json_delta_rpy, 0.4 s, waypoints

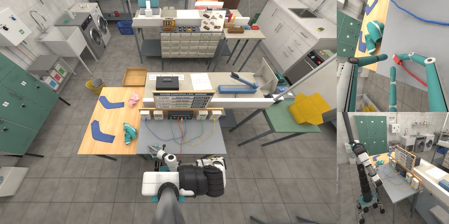R 281 171 890, 48 69 -54, -30 -45 -84, 31, tips 0 -22 200, 19 11 199, -19 11 199. Base. Head 0 60. Camera 39 -7 2019, 50 0 -87, 0 -100 0

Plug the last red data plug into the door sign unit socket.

{"arm": {"position": {"x": 6.7, "y": 9.9, "z": -19.5}, "rotation": {"roll": 0.1, "pitch": 0.0, "yaw": 0.5}, "thumb": {"thumb_x": 0.0, "thumb_y": -0.1, "thumb_z": -0.4}, "index": {"index_x": -0.2, "index_y": 0.1, "index_z": 0.2}, "middle": {"middle_x": -0.1, "middle_y": -0.8, "middle_z": 0.1}}, "base": {"forward": 0.2, "left": -0.1, "turn_left": 0.0}}
